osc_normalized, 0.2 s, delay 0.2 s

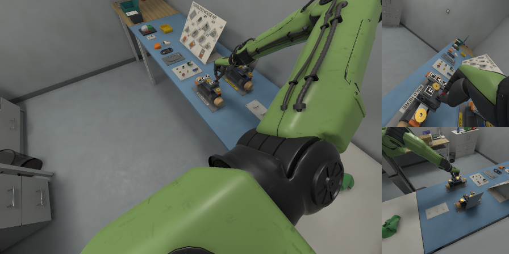R 525 -489 183, 6 0 -100, 100 4 6, 0, tips 16 39 124, 16 56 125, 6 45 62, -10 43 56. Base. Camera 105 -36 682, 40 -26 -88, -54 -84 0

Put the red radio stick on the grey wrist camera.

[0.002, 0.005, -0.016, 0.000, 0.000, 0.000, 1.00, 0.000, 0.000, 0.000, 0.000, 0.000, 0.000, 0.000, 0.000, 0.000, 0.000, 0.000, 0.000, 0.000, 0.000, 0.000]
